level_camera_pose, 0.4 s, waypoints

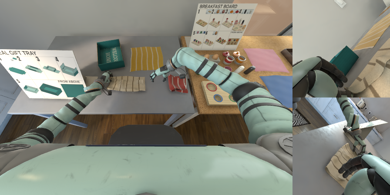R 76 501 356, -3 100 0, -100 -3 1, 54, tips 12 6 104, 18 73 105, 3 73 105. L -255 579 431, 9 86 49, -16 50 -85, 17, tips 13 -24 105, 17 -54 105, 4 -54 106. Base. Head 0 60. Camera 1403, 0 90 43, 100 0 0
R519625339497600500400497501054t500500500i500500500m500500500 L436645358509586549484550415017t500500500i500500500m500500500 B500500500 E500500

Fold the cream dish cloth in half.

L436645357509587549484550415003t500492500i500508500m500507500
